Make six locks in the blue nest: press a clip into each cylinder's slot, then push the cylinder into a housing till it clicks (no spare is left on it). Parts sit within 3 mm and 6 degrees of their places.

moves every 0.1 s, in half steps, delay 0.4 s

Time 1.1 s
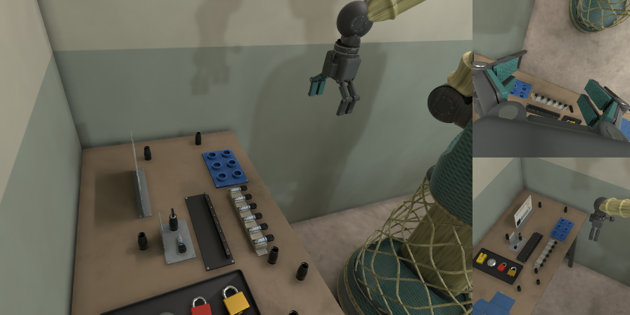C538 R577596444500600500547500412112e679474436

hold
B505500503
B517500511
B532501522
R493504493 B545501530
B552501533
B551502534
B545501530
B533501520
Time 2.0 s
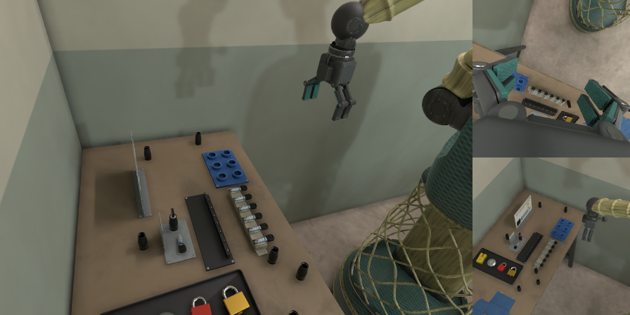C538 R571595435499600500551500414112e673474431

B518500511
hold
R505496506
hold
hold
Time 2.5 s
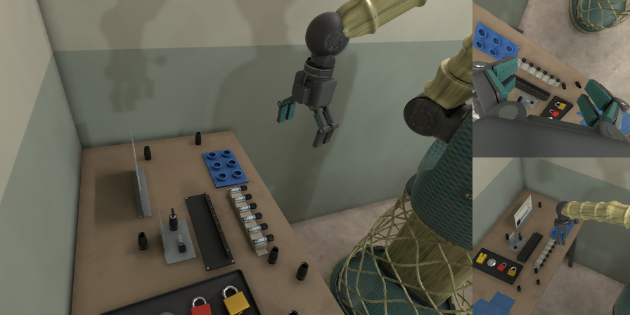C538 R549596401500600501560501420112e652474411

hold
hold
hold
hold
hold
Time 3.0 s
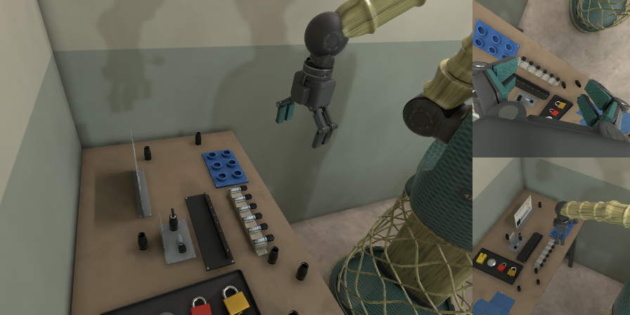C538 R549596402500600500560500420112e651474410

hold
R499500501500504500500
R494504500500508500500e490500504
R490506501500512500500e484498509
R487508504500516500500e478500509
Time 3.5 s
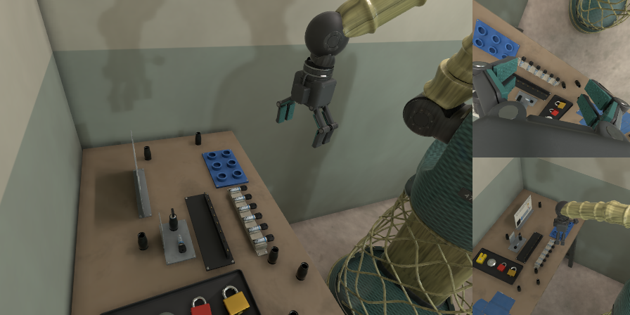C538 R549596402500600500560500420112e651474410

R483510505501520499500e473500511
R480514505501524499500e468500513
R477516504500528500500e465500515
R476518506500532500500e461502516
R471520507501536501500e457502518
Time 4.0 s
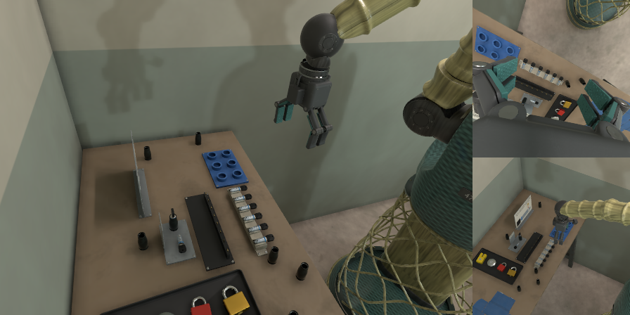C538 R547597403500600500551500414112e648474411

R468524507501538501500e454504520
R467526508501540499500e449506521
R467528508501544499500e448508523
R466528510501544501500e448508523
R464530511501546501500e446508524
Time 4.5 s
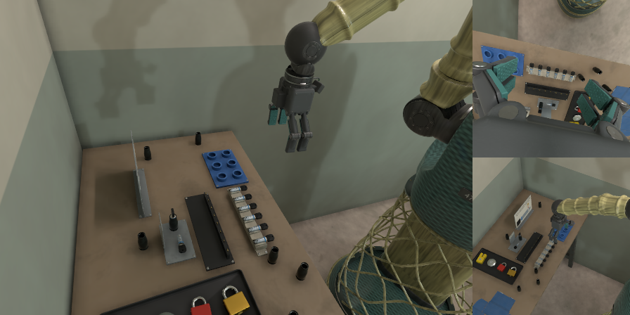C538 R539602404500600501523501403112e638474415

R464530511500546503500e445510526
R463532512499546501500e448512526
R465534512500546500500e448516526
R467532514501546501500e451516526
R468532513500544503500e452516524
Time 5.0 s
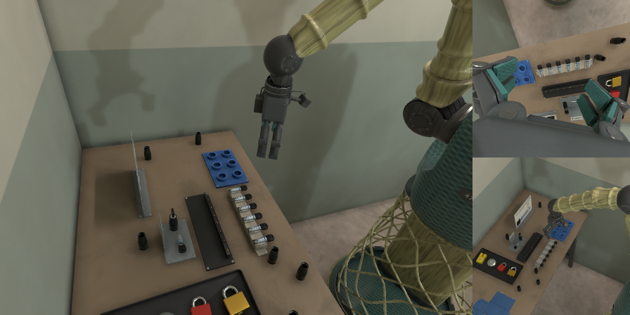C538 R531609407501600502486502401112e623476421

R470530511500542503500e455516525
R473530511500538500500e458516522
R474528510499536501500e461516519
R477526510500532503500e466514520
R480524510501528501500e469514517
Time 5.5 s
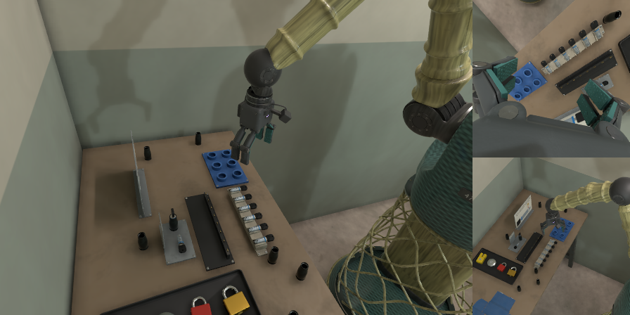C538 R521619410501600501445501417112e609480428

R484520509500526500500e475514514
R485516508499522501500e480510513
R488512505499516501500e485508511
R494508503500510500500e490506507
R499506501500506500500e494504503
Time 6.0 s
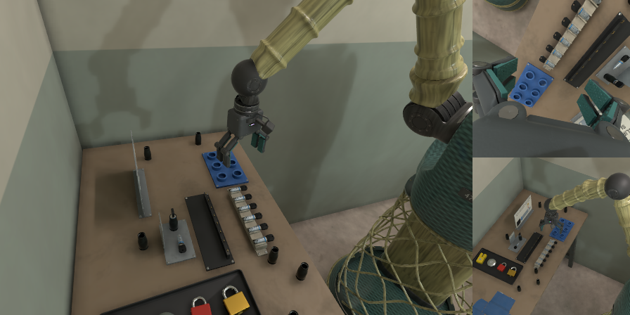C538 R514627414501600501419501441112e598485433

Re499500501
hold
hold
hold
R489504518500502500460
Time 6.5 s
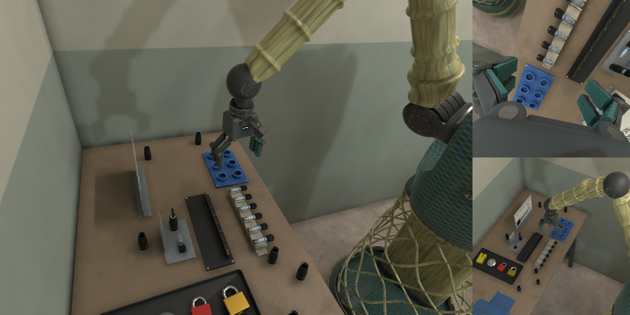C538 R511630415500600500413500451112e594487436

R478510541500502500460
R465518566500504500460
R455522584500506500460e464520546
R451524592501506501468e459524553
R451526598501506501500
R450526597500506500500
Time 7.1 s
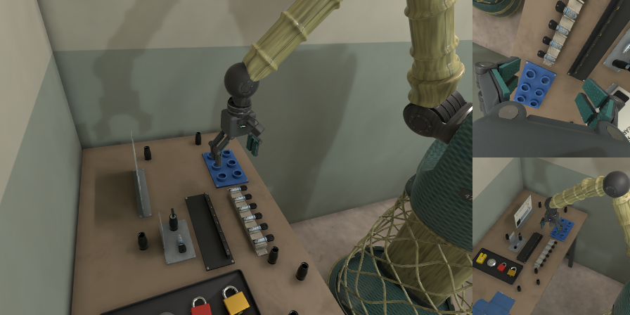C538 R509631419500600500413500452096e592488438

R450526597500506500500
R450526597501506501500
R450526597501508501500e465536551
R450524594501508501500e465540553
R451524592501506501500e466540552
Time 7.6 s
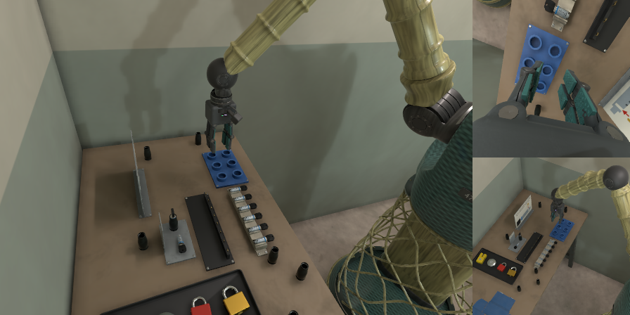C538 R496638444501600500410500457041e581495452

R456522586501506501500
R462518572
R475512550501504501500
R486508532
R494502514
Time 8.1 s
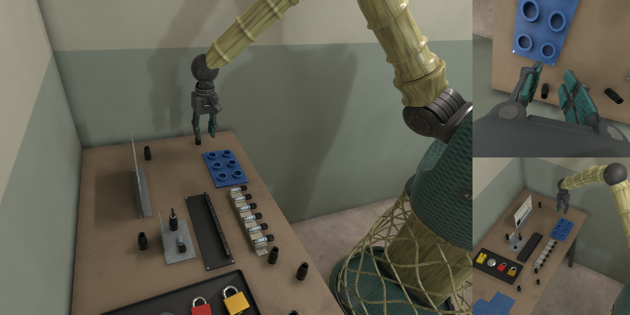C538 R483645471501600500407501462041e571506467

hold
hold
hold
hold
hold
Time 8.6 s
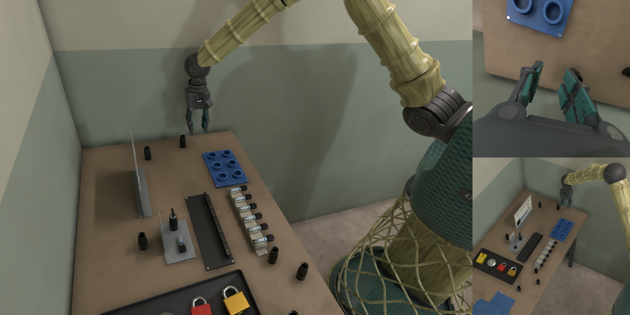C538 R476649484500600500406500465041e567512474

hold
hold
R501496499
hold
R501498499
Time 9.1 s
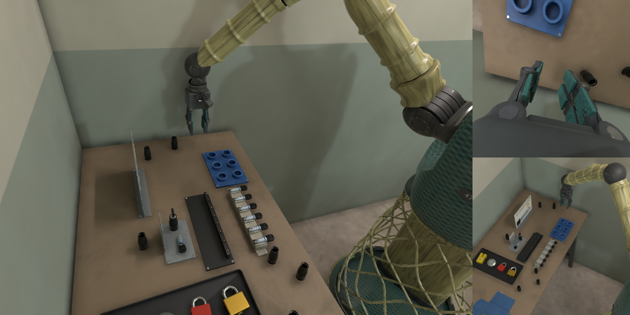C538 R476649484500600500406500465041e567512473

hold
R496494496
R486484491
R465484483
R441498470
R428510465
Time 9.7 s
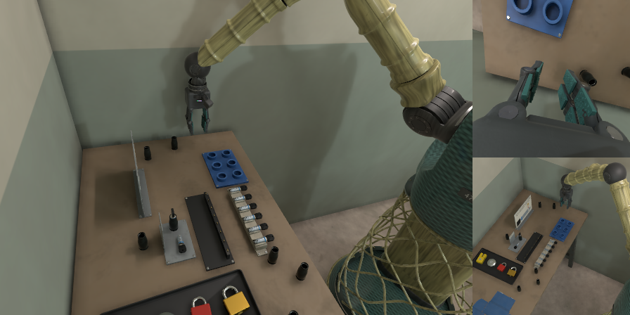C538 R476648484500600500406500465041e567512473

R432514467e461546484
R447508475
R465502483
R481500488
hold
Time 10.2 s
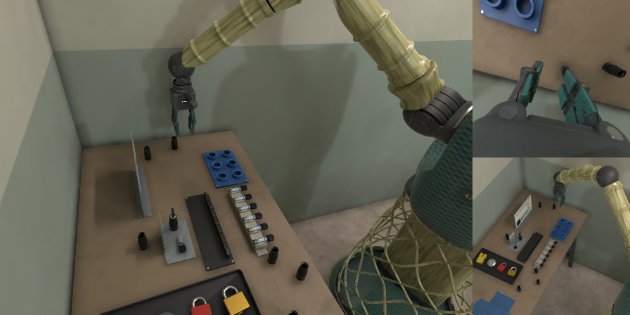C538 R462648477501600500406501465041e561518469

hold
hold
hold
R501512499
R501530499499500501500
